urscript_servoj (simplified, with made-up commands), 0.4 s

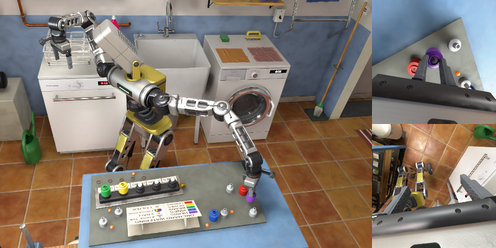R joints 19 133 17 111 -36 104 -152, 251 -316 418, 0 0 -100, 0 -100 0, 110. L joints 74 122 -100 60 -77 67 -141, 2 783 99, -4 17 -98, 98 22 0, 25. Torso joints 390. Base. Camera 991 1098 1316, -60 -46 -65, -66 75 8
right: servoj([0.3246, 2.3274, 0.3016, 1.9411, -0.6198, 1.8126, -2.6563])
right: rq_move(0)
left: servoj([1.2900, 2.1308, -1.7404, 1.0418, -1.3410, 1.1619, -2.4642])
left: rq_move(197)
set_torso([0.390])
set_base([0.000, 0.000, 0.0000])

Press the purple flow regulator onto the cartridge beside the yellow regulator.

right: servoj([0.3244, 2.3276, 0.3021, 1.9390, -0.6189, 1.8138, -2.6570])
left: servoj([1.1365, 2.2565, -1.5827, 1.5424, -1.4353, 1.1490, -2.0606])
left: rq_move(252)
set_base([0.000, 0.000, 0.0002])
